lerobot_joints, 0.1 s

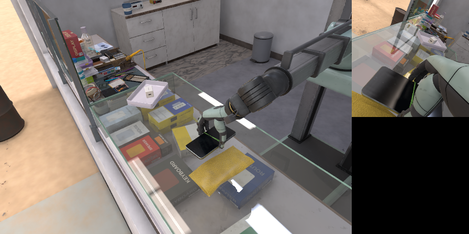R joints -9 95 169 169 -38 -91 93, 827 9 67, 12 0 -99, 11 -99 1, 73, tips 14 3 125, 21 89 125, 4 93 126, -12 89 121. Torso joints 605. Camera 1183 425 591, -39 -68 -62, -83 55 -9
{"j1.pos": -9.1, "j2.pos": 95.5, "j3.pos": 168.9, "j4.pos": 168.9, "j5.pos": -38.0, "j6.pos": -90.6, "j7.pos": 93.3, "grip.pos": 76, "thumb_x.pos": 14.0, "thumb_y.pos": 3.4, "thumb_z.pos": 124.7, "index_x.pos": 21.2, "index_y.pos": 88.9, "index_z.pos": 125.3, "middle_x.pos": 4.4, "middle_y.pos": 93.1, "middle_z.pos": 126.0, "ring_x.pos": -12.3, "ring_y.pos": 89.4, "ring_z.pos": 121.4, "t1.pos": 605.3}

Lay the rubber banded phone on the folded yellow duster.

{"j1.pos": -13.6, "j2.pos": 94.2, "j3.pos": 180.7, "j4.pos": 180.7, "j5.pos": -38.4, "j6.pos": -92.3, "j7.pos": 97.4, "grip.pos": 60, "thumb_x.pos": 14.1, "thumb_y.pos": 23.7, "thumb_z.pos": 124.5, "index_x.pos": 20.1, "index_y.pos": 75.0, "index_z.pos": 125.5, "middle_x.pos": 4.4, "middle_y.pos": 92.4, "middle_z.pos": 126.0, "ring_x.pos": -12.7, "ring_y.pos": 85.9, "ring_z.pos": 121.4, "t1.pos": 605.3}
